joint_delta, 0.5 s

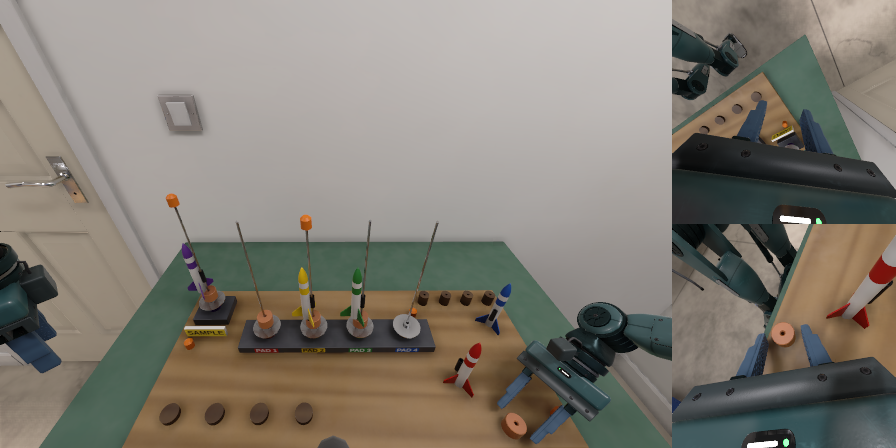R joints 82 72 -122 93 134 -67 57, 304 -317 41, -35 61 -71, 87 50 0, 47. L joints 96 89 -90 123 93 -97 -11, 327 393 228, -3 3 -100, 71 70 0, 47. Torso joints 411. Base. Head 0 35. Camera 117 -1 576, 82 -1 -57, -1 -100 0

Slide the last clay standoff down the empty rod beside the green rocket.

R485493498507499523501500 B500500500
